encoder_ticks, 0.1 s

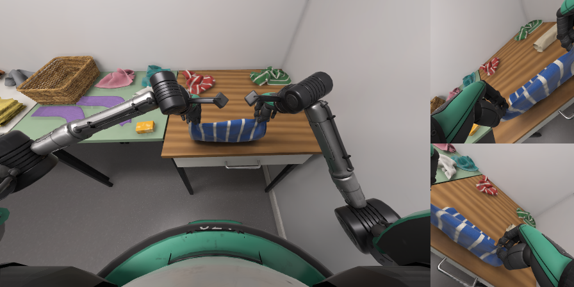R joints 21 27 -19 129 19 -97 29, 453 -157 981, 2 1 -100, 100 7 2, 0, tips 19 48 121, 24 59 126, 5 51 124, -13 50 122, -27 52 109. L joints 59 41 -65 125 34 -90 66, 447 65 981, 2 -1 -100, -100 8 -2, 0, tips 12 -46 121, 21 -52 126, 3 -54 125, -13 -47 122, -28 -49 109. Torso joints 303. Base. Head 0 52. Camera 104 0 1347, 57 0 -82, 0 -100 0
2290,2353,1827,3513,2260,940,2376,0,19,48,121,24,59,126,5,51,124,-13,50,122,-27,52,109,2723,2515,1310,3470,2430,1023,2803,0,12,-46,121,21,-52,126,3,-54,125,-13,-47,122,-28,-49,109,303,0,0,2048,2048,2634

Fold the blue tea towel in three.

2262,2359,1827,3527,2257,943,2382,0,19,69,108,20,39,117,5,45,120,-13,50,122,-27,52,109,2709,2521,1301,3483,2424,1021,2813,0,20,-77,102,19,-30,114,5,-42,120,-13,-48,122,-27,-50,109,303,0,0,2048,2048,2634
